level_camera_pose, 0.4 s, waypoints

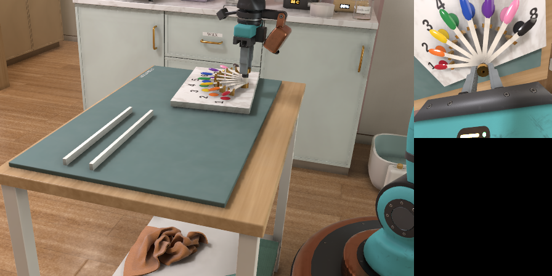R 118 335 1182, 0 100 1, 38 0 93, 24. Camera 1138, 2 42 91, 100 -4 0
R529584545500600501538500593024

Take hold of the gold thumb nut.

R529584546500600500543500590019
